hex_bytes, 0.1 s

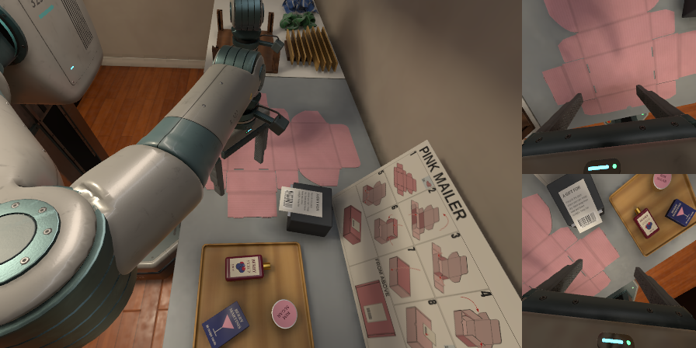R -19 491 352, 0 100 -4, -67 -3 -75, 124. L -19 519 652, -1 100 0, -5 0 -100, 128. Base. Camera 660, 5 81 58, 100 -6 0

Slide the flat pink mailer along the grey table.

80A7DA84A7DE82084A08782578A83B8077F0725000800800800
